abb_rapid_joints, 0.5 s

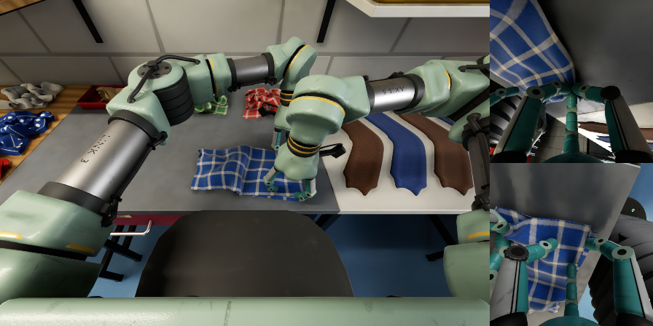R joints 99 32 -91 135 -118 107 87, 345 -111 804, 3 0 -100, -94 33 -3, 50, tips 0 -33 147, 28 16 147, -28 17 147. L joints 94 -7 -91 65 -105 111 28, 450 -130 803, -29 -8 -95, 95 -15 -28, 2, tips 0 10 144, 8 -3 142, -7 -3 142. Torso joints 176. Base. Head 0 52. Camera 101 -2 1205, 62 0 -79, 0 -100 0
T_ROB_R: MoveAbsJ [98.6,32.4,-90.8,134.5,-118.1,107.0,87.0], vmax, fine, tool0;
T_ROB_R: g_MoveTo 49.6;
T_ROB_R: Set_thumb [0.0,-32.8,146.9];
T_ROB_R: Set_index [28.3,16.5,147.1];
T_ROB_R: Set_middle [-28.4,16.7,147.1];
T_ROB_L: MoveAbsJ [93.9,-6.6,-90.5,65.1,-104.9,111.4,27.8], vmax, fine, tool0;
T_ROB_L: g_MoveTo 2.0;
T_ROB_L: Set_thumb [0.0,10.3,143.6];
T_ROB_L: Set_index [8.2,-3.2,142.3];
T_ROB_L: Set_middle [-7.2,-3.2,141.8];
Set_torso [175.8];
Set_base [0.0,0.0,0.0];
Set_head [-0.1,51.5];

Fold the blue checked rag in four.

T_ROB_R: MoveAbsJ [97.7,32.4,-91.2,133.2,-117.5,106.6,85.9], vmax, fine, tool0;
T_ROB_R: g_MoveTo 50.1;
T_ROB_R: Set_thumb [0.0,-32.0,146.8];
T_ROB_R: Set_index [27.9,16.5,147.0];
T_ROB_R: Set_middle [-29.2,16.6,146.0];
T_ROB_L: MoveAbsJ [93.8,-6.9,-90.7,64.1,-104.5,112.0,26.9], vmax, fine, tool0;
T_ROB_L: g_MoveTo 17.3;
T_ROB_L: Set_thumb [0.0,-10.5,130.1];
T_ROB_L: Set_index [-17.5,10.3,122.1];
T_ROB_L: Set_middle [17.1,10.4,121.8];
